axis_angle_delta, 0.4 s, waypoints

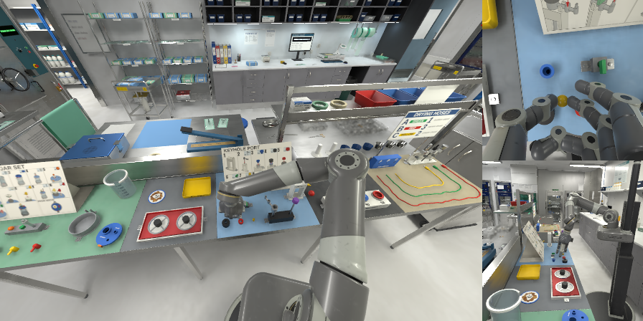R 437 310 60, 24 5 -97, 21 -98 0, 14, tips 0 -20 177, 30 29 178, 0 18 179, -30 -25 119. Base. Camera 21 174 838, 71 15 -68, 21 -98 0

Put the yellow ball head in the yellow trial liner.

position: 0.7 -0.8 11.8; rotation: -0.01 -0.23 -0.97 4.8; gripper: 0.0; thumb: 0.0 0.9 -0.3; index: 0.0 0.0 0.0; middle: 0.0 -1.4 -0.5; ring: 0.0 0.0 0.0
base: 0.0 0.0 0.0
